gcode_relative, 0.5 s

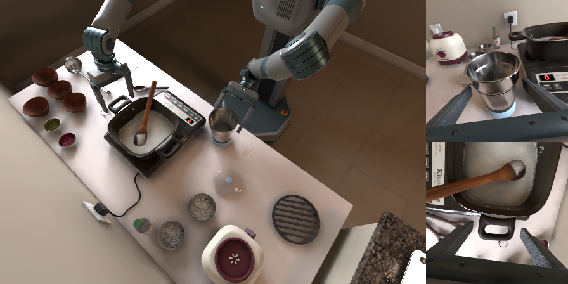R 848 -246 159, 17 0 -99, 99 -1 17, 113. L 610 125 102, 90 12 -42, 13 -99 -1, 122. Camera 1020 396 867, -36 -29 -89, -65 76 1

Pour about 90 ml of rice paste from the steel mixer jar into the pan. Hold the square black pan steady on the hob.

T1 G91 G1 X2.8 Y0.1 Z-17.5
T2 G91 G1 X23.8 Y3.2 Z-8.8
